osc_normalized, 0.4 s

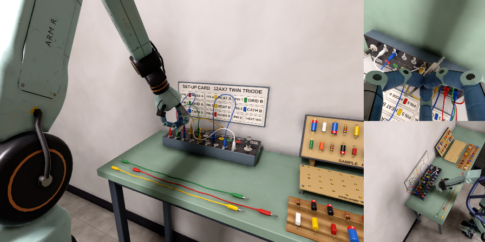R 463 111 164, 43 -17 -89, 7 99 -16, 0, tips 0 -9 132, 7 2 130, -5 6 134. Base. Camera -65 -344 428, 71 61 -34, 64 -76 -3

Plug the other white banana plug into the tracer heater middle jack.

[0.367, 0.012, 0.069, -0.318, -0.559, 0.045, 1.00, 0.000, 0.000, 0.000, 0.000, 0.000, 0.000, 0.000, 0.000, 0.000, 0.000, 0.000, 0.000]
